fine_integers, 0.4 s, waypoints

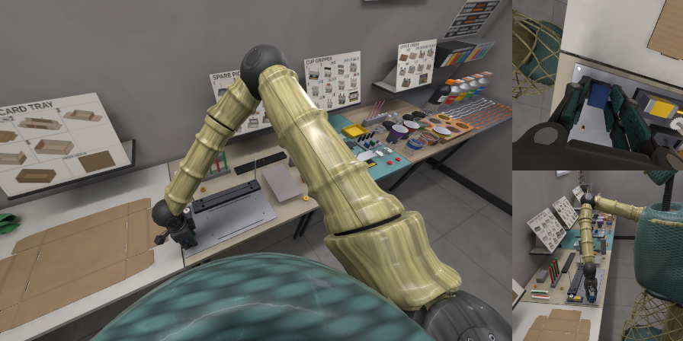R 432 206 45, 0 0 -100, 97 24 0, 34. Base. Head -11 48. Camera 128 -15 759, 65 -13 -75, -19 -98 0
43152,20564,4534,-19335,-24730,37,3414,0,0,0,-1912,8406

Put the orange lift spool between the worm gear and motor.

43326,20637,6701,-19333,-24749,55,3415,-1,0,0,-1906,8405
